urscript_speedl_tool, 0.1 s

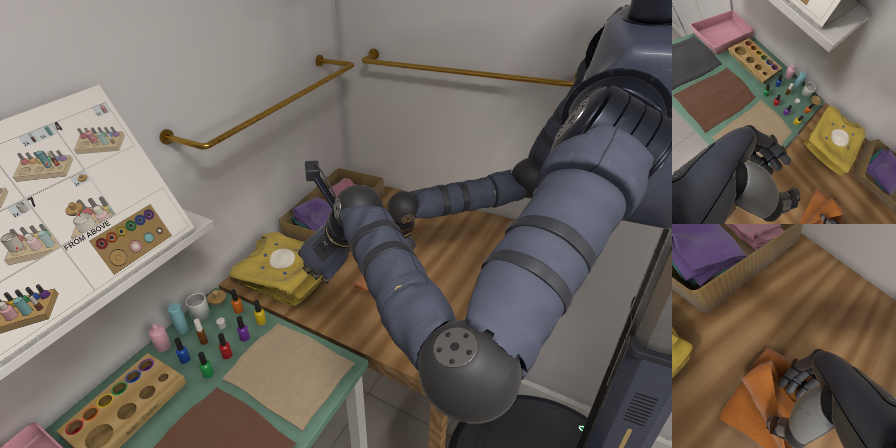R 61 811 938, -36 89 -27, 35 40 85, 37, tips 15 20 125, 21 73 126, 4 72 126, -13 71 122, -28 75 110. L -61 556 711, 15 63 76, 80 -53 28, 31, tips 15 -24 124, 21 -70 125, 4 -70 125, -12 -69 122, -28 -72 110. Base. Camera 858, -5 58 82, 100 8 0

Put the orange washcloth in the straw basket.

speedl(in_tool([0.005, -0.029, 0.000, 0.00, 0.00, 0.00]), a=5) # right
rq_move(147) # right
set_thumb([0.000, 0.000, 0.000]) # right
set_index([0.000, 0.000, 0.000]) # right
set_middle([-0.008, -0.009, 0.001]) # right
set_ring([0.000, 0.000, 0.000]) # right
set_little([0.000, 0.000, 0.000]) # right
speedl(in_tool([0.000, 0.000, 0.000, 0.00, 0.00, 0.00]), a=5) # left
rq_move(174) # left
set_thumb([0.000, 0.000, 0.000]) # left
set_index([0.000, 0.000, 0.000]) # left
set_middle([0.000, 0.000, 0.000]) # left
set_ring([0.000, 0.000, 0.000]) # left
set_little([0.000, 0.000, 0.000]) # left
set_base([0.000, 0.000, 0.00])
